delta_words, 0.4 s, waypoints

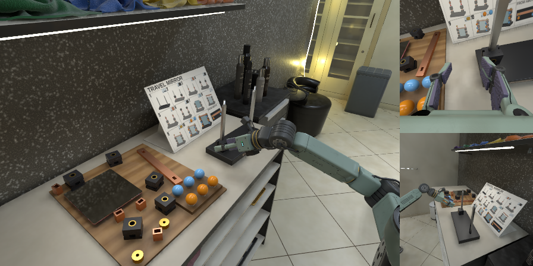R 100 518 797, -62 54 56, 73 16 66, 62. Base. Camera 625, 1 50 87, 100 -1 0

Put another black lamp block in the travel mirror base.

R left 91 up 23 near 93 tipnear 23 cw 9 tipright 8 B500500500
